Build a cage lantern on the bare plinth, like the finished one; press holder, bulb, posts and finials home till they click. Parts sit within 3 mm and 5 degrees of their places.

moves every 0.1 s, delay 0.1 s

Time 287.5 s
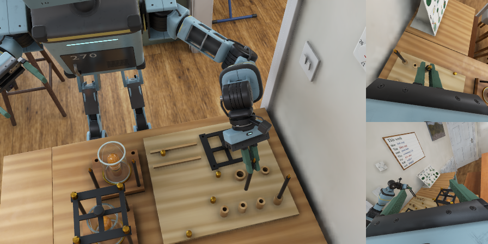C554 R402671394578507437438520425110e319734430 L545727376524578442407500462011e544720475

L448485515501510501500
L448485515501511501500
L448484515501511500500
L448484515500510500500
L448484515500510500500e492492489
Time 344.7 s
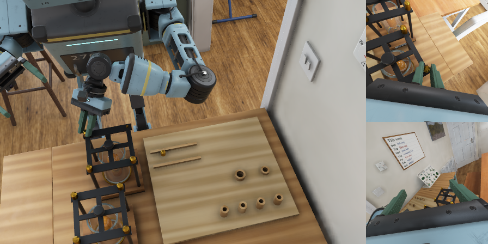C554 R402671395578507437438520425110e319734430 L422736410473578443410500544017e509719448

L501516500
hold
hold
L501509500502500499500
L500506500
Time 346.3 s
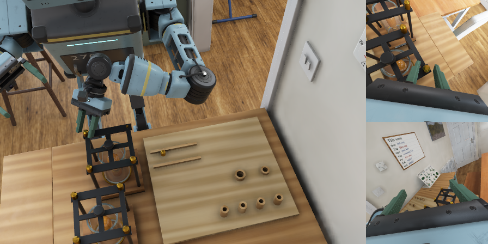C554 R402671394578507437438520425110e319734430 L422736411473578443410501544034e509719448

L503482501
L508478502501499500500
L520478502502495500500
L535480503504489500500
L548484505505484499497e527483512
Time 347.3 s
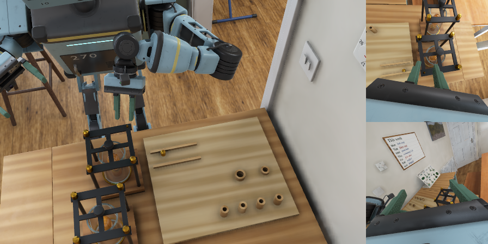C554 R402671394578507437438520425110e319734430 L458723415495584447400499506031e529703459

L547532506506483499500
L537542505505485499500
L527548504503489500500
L519553503502495500500
L512554502
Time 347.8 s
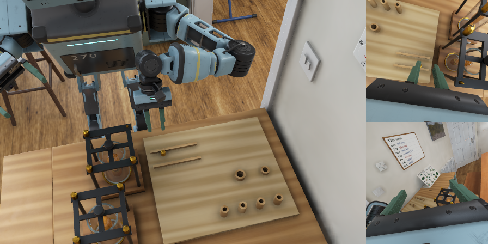C554 R402671394578507437438520425110e319734430 L478744419509589454402500480031e542713471

L507554501e506524513
L503547500e504519510
L501535500
L500522500
hold
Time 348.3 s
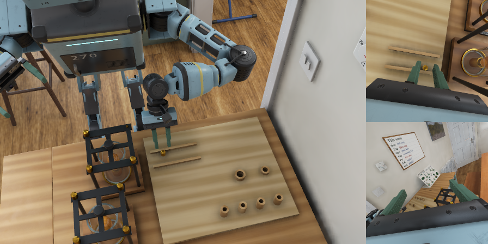C554 R402671394578507437438520425110e319733430 L481768419509589455402500480031e545725477

L500502500
hold
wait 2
L500511500
L499522499
L499524499
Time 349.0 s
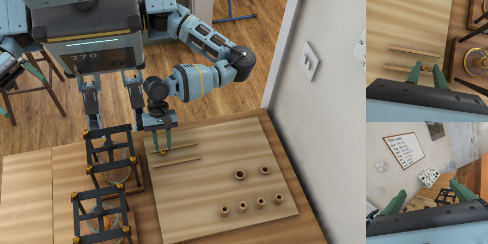C554 R402671394578507437438520425110e319734430 L481770419509589455402500481031e545727478

L499519499
L500511500
hold
L500500500
L500500500500499500469
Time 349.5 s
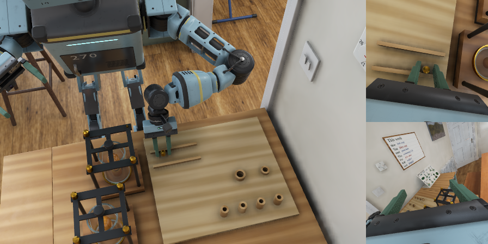C554 R402671394578507437438520425110e319734430 L481779419509589455402500481031e545731479

hold
hold
hold
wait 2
L500494500
L500488500500501500500
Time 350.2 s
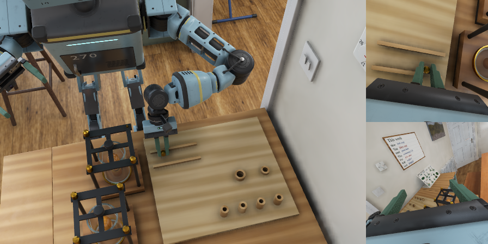C554 R402671394578507437438520425110e319734430 L481779419510589455402500480017e544731479

L500480500500502500500
L499473501500503500500e503484497
L497463501500505500500e503478496
L494454500500507500500
L489449500500508500500
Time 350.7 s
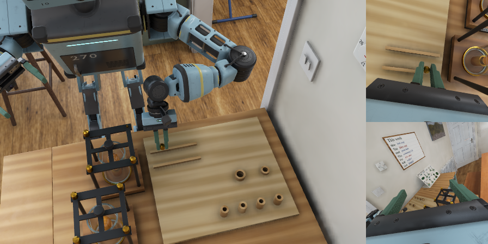C554 R402672394578507437438520425110e319734430 L480766419507589454401500485017e546724477

L485450502501510500500
L481456502500513500500
L479462502500515500500
L476467503500517500500
L474471503500518500500e490484488
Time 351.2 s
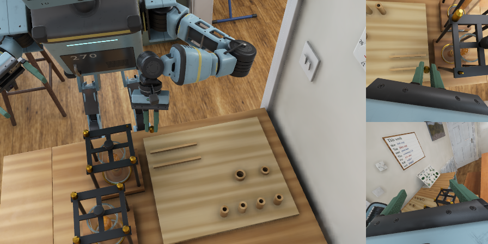C554 R402671394578507437438520425110e319734430 L472742420497589454400500505017e543713472

L472475503500518500500e490485488
L472478503500516500500
L477484503499513500500
L483490502499509500500
L491495501500505500500
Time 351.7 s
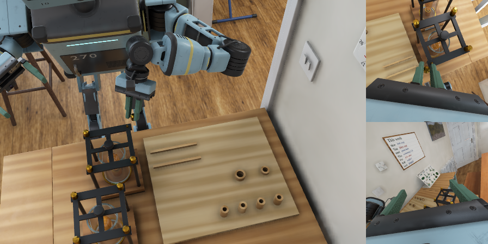C554 R402671394578507437438520425110e319734430 L458729421484589457406500535017e536706465

hold
hold
hold
hold
L496505494
L493510489
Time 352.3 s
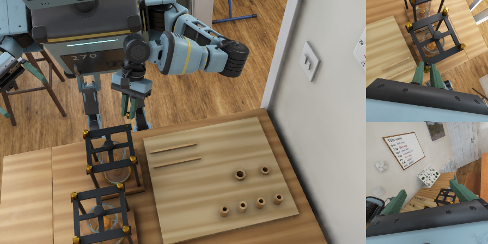C554 R402671394578507437438520425110e319734430 L456728421482589458408500539017e535706464

L493514490
L496514495
L499512498
L500509500
hold
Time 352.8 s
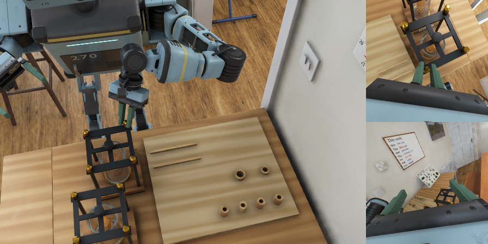C554 R402671394578507437438520425110e319734430 L453734418482589458408500539017e533709462

L500502500
hold
hold
L500505500501500500500
L500510501
L500513501502500500500
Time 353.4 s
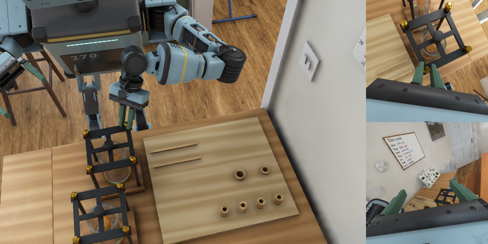C554 R402671394578507437438520425110e319734430 L453736418482589458408500539017e533710462

L500517501503500499500
L500518501
hold
hold
hold
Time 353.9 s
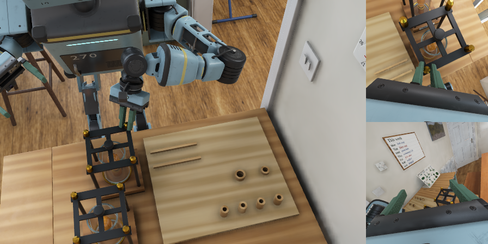C554 R402672395578507437438520425110e319734430 L453737418482589458408500539017e533711462

L500509500
L500506500
L500503500501501500500
L500499500499500500500
hold
hold
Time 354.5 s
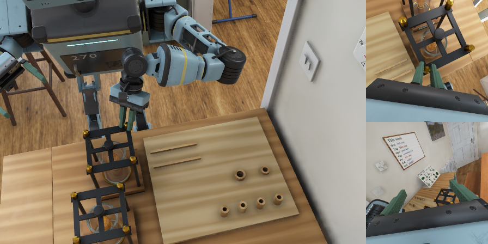C554 R402672394578507437438520425110e319734430 L453737418483589458408500539017e533711462

hold
hold
L500498500
hold
L500497500
hold
hold
L500500500500500500500
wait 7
L500500500500500500517
hold
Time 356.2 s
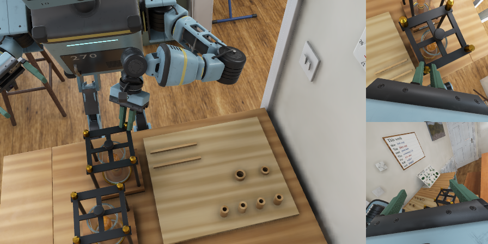C554 R402671394578507437438520425110e319734430 L453737418483589458408500539017e533711462

hold
hold
L500498500
L500488500
L500477501
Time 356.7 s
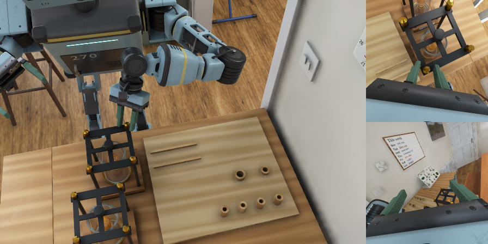C554 R402672394578507437438520425110e319734430 L453737418483589458408500539034e533711462

L501470505
L503468511500500500536
L506469523
L509473535
L510480541
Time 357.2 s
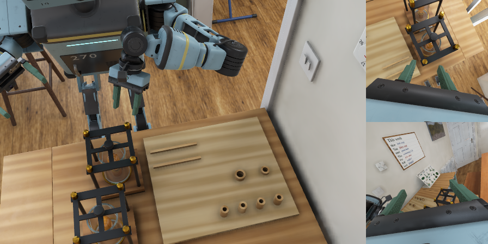C554 R402672394578507437438520425110e319734430 L455721425482589458408500539062e533703462

L510486541
L508491533
L506495523e508491510
L503498512
L501499504
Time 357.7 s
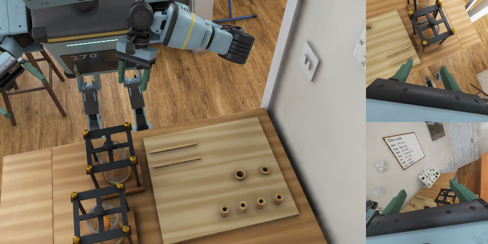C554 R402671394578507437438520425110e319734430 L459714442482589458408500539070e539697468

hold
hold
hold
hold
hold
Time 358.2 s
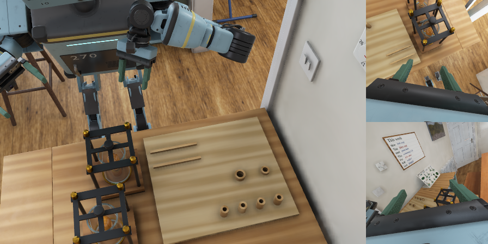C554 R402671394578507437438520425110e319734430 L459714442482589458408500539070e539696469

hold
hold
hold
hold
hold
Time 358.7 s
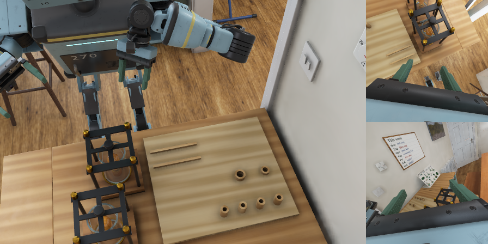C554 R402671394578507437438520425110e319734430 L459714442482589458408500539070e539696469

done
